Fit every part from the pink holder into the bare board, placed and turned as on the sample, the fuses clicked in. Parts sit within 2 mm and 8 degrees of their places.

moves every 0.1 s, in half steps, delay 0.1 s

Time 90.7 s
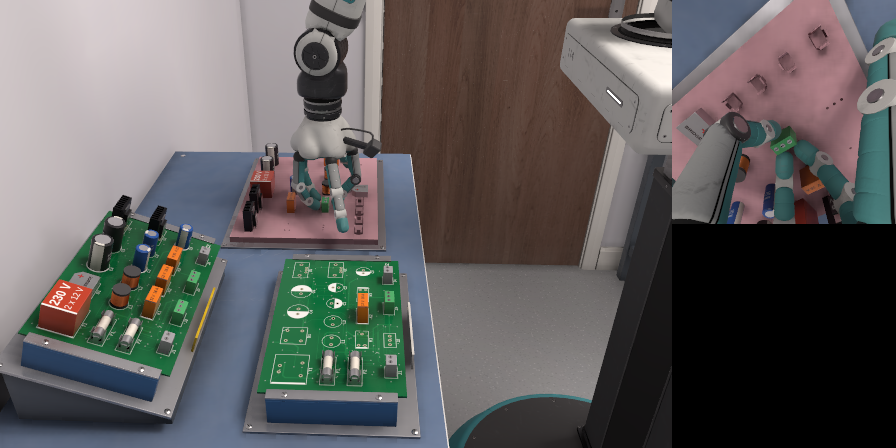C530 R493620479500600500400500504021t500482646i607465635m511515647r490515646l387464629e539467469

Rt500501500i506498494m499498500r500499500
Rt500504500m497496500r502496500
Rm497496500
Rt500504500m497495499r503496500
Rt500504500m497495499r503496500
Rt500499500m499499500r503496500
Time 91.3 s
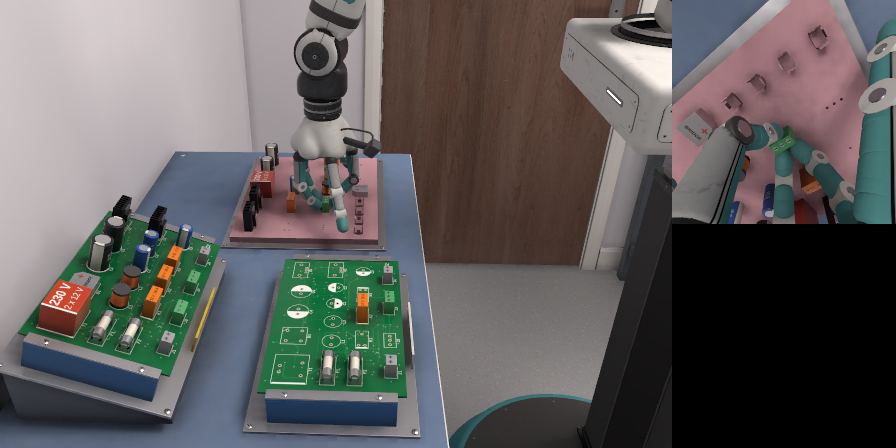C530 R493620479500600500400500504013t500485646i608465633m508511647r491512647l387464629e539467469

Rt500502499m498498499r501498499
Rt500508495i502499498m495494495r504495495l502501502
Rt500514492i499500501m493490493r506492493l505502505
Rt500514492i496501503m493490493r506491493l507502506
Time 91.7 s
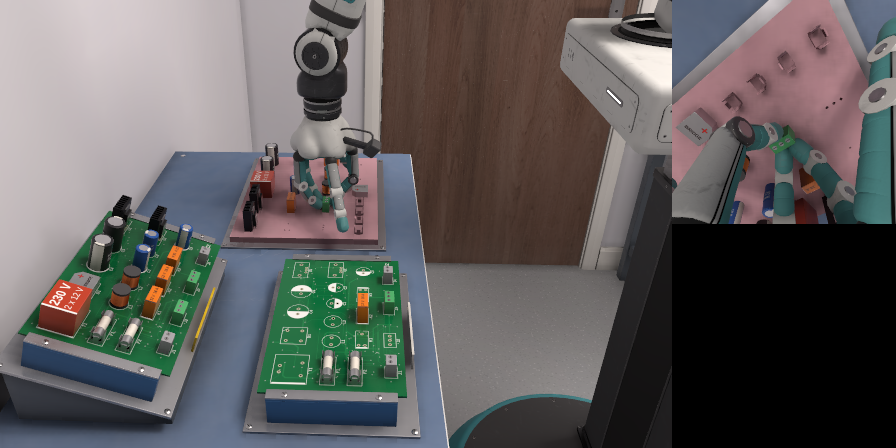C530 R493620479500600500400500504010t500486646i608465634m507510646r493510646l388464630e539467469

Ri495502504l507502506
Ri495502504m494490493l506502505
Ri494502504l506502505
hold
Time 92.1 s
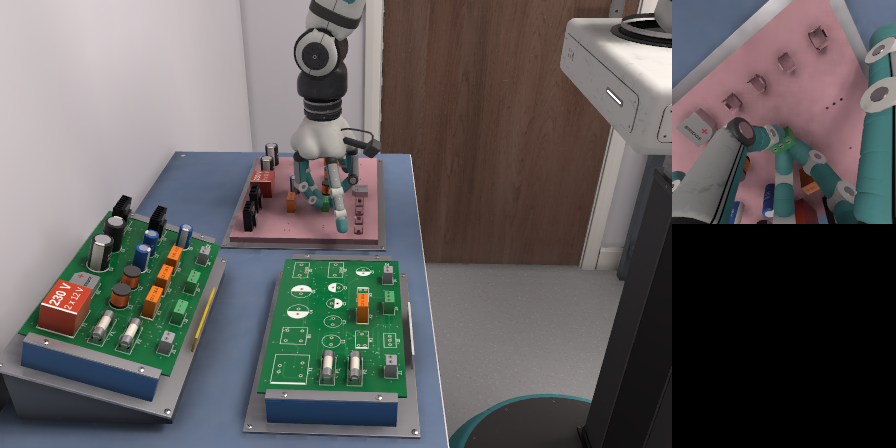C530 R493620479500600500400500504008t500487646i603466638m507510646r493510646l396466637e539467469

hold
R503478497500498500500i496502502l502500501
R503460492500492500500i495502503
R509452473500472500500
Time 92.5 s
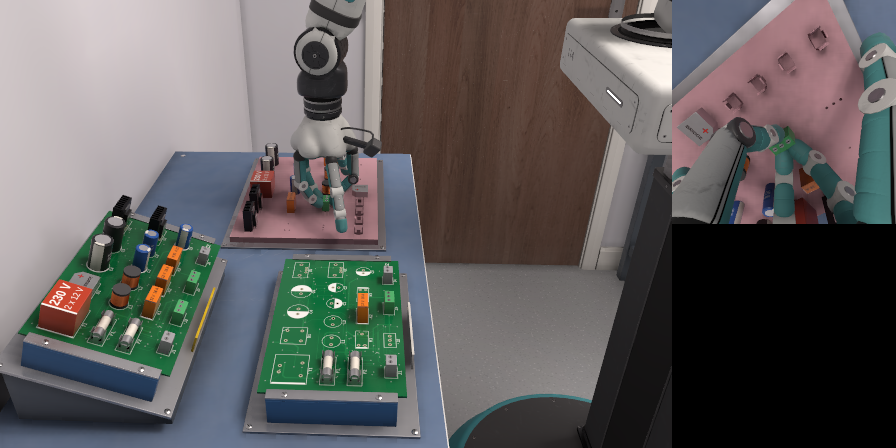C530 R493617478500600500400500503008t500487646i597469641m507510646r493510646l400468640e542464468

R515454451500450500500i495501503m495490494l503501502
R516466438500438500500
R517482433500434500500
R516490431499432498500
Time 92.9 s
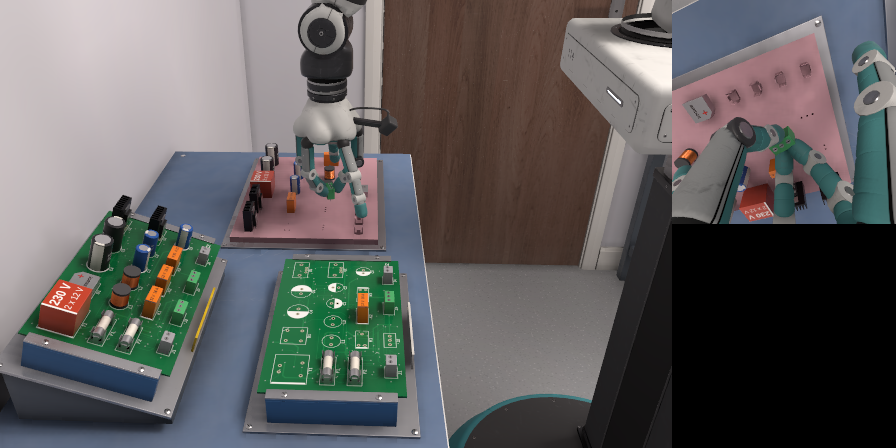C530 R496609467500600500406500466008t500487646i592470644m507510646r493510646l402468641e546457461

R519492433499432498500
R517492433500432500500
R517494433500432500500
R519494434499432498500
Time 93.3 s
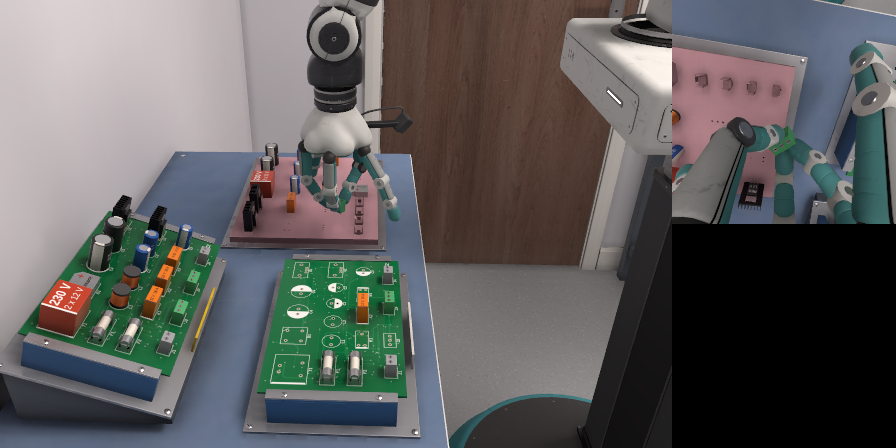C530 R499608454501600501431501428008t500487646i591470645m507510646r493510646l403468642e548456454

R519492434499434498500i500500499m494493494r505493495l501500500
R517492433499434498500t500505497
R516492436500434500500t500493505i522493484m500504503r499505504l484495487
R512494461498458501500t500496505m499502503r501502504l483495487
